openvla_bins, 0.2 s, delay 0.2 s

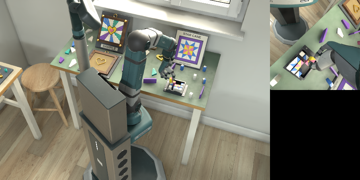R 212 -67 1749, 57 68 46, -75 19 64, 1, tips 20 34 123, 18 59 108, 6 41 64. Base. Camera 2108, 0 -66 -75

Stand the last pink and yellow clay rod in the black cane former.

138 132 127 127 128 128 0 128 128 128 128 128 128 128 128 128 128 128 128
